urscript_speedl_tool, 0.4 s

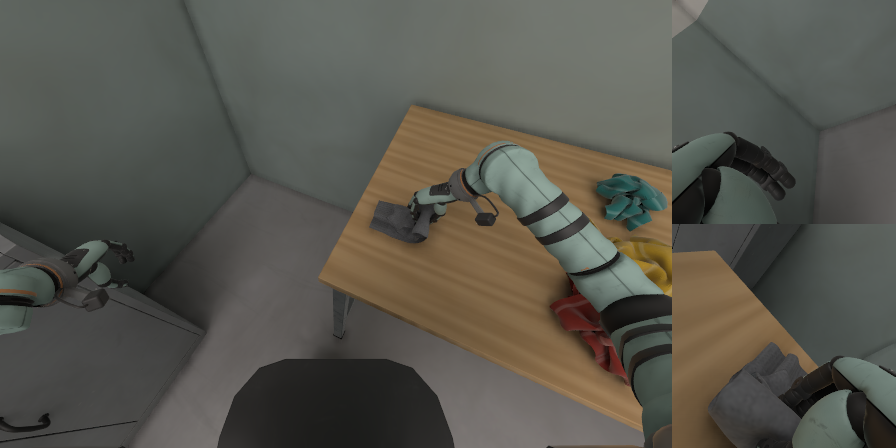R 204 488 336, 8 100 -4, -91 9 42, 12, tips 13 25 104, 18 49 105, 3 50 105. L -394 442 188, -2 100 9, 23 9 -97, 34, tips 13 -16 104, 18 -63 105, 3 -62 105. Base. Head 0 48. Camera 535, 0 84 55, 100 0 0

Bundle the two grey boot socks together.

speedl(in_tool([0.001, 0.043, -0.025, 0.70, 0.00, 0.00]), a=5) # right
rq_move(255) # right
set_thumb([0.000, 0.000, 0.000]) # right
set_index([-0.001, -0.003, 0.001]) # right
set_middle([0.000, 0.000, 0.000]) # right
speedl(in_tool([0.000, 0.000, 0.000, 0.00, 0.00, 0.00]), a=5) # left
rq_move(147) # left
set_thumb([0.000, 0.000, 0.000]) # left
set_index([0.000, 0.000, 0.000]) # left
set_middle([0.000, 0.000, 0.000]) # left
set_base([0.000, 0.000, 0.000])
set_head([0.00, 0.00])
